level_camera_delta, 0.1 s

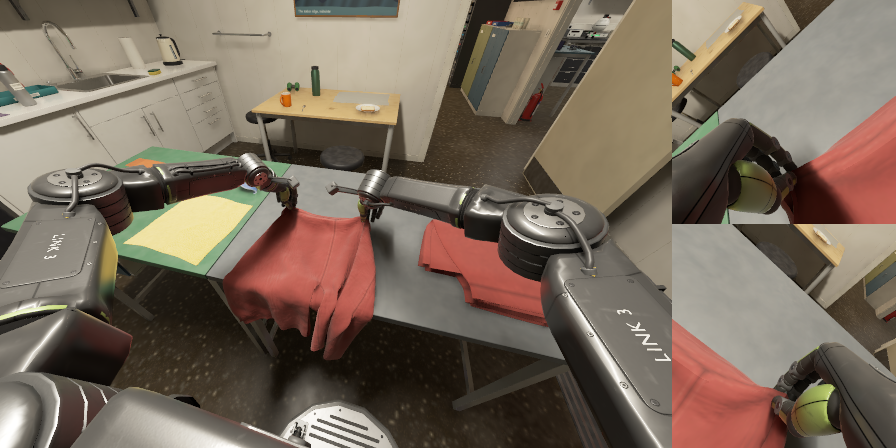R 89 481 522, 0 100 1, 16 -1 99, 0, tips 18 47 121, 21 60 127, 5 53 124, -13 50 122, -27 52 109. L -156 483 587, 1 100 0, -34 1 -94, 0, tips 18 -47 121, 23 -58 126, 3 -51 123, -12 -50 122, -28 -52 109. Base. Head 15 44. Camera 1333, 0 69 72, 100 0 0

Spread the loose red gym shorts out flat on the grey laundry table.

R500500500t503532480i498472487m500491496r500500500l500500500 L500500500t503469481i497525488m501506496r500500500l500500500
